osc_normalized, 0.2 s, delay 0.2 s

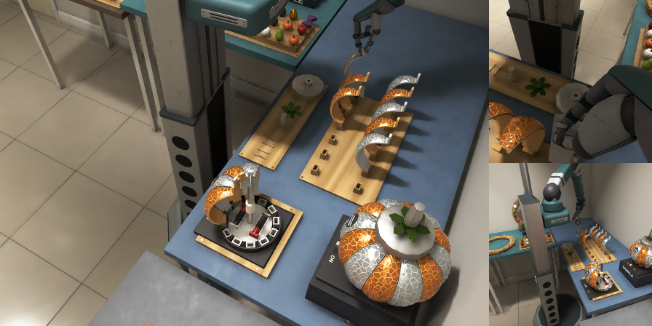R 349 199 202, 19 -53 -83, -95 10 -28, 0, tips 16 39 123, 17 55 125, 7 45 63. Base. Camera 419 -863 978, -23 56 -79, 92 38 0

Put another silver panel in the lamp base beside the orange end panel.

[0.024, 0.102, 0.227, 0.094, -0.060, 0.099, 1.00, 0.000, 0.000, 0.000, 0.000, 0.000, 0.000, 0.000, 0.000, 0.000, 0.000, 0.000, 0.000]
